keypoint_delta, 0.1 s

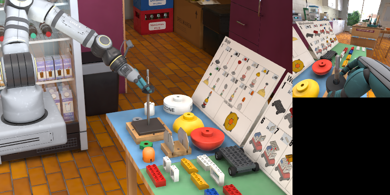R -5 626 1532, 61 76 21, 31 1 -95, 25, tips 12 12 105, 13 61 105, 5 38 52. Base. Camera 805, -1 40 92, 100 1 0

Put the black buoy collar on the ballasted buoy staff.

R500536500504501487494501515t502517497i501483496m500500501 B500500500
